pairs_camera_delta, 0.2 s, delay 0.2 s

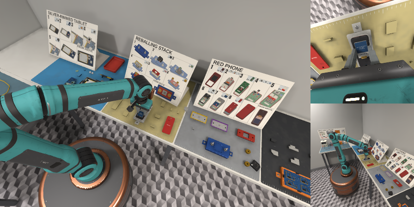R -79 48 869, -6 57 82, -91 -36 19, 33. Camera 780, 6 -57 -82

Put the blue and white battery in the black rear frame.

position x=+0 y=+0 z=+0 rotation rx=+0.0 ry=-0.3 rz=-0.4 grip=+15
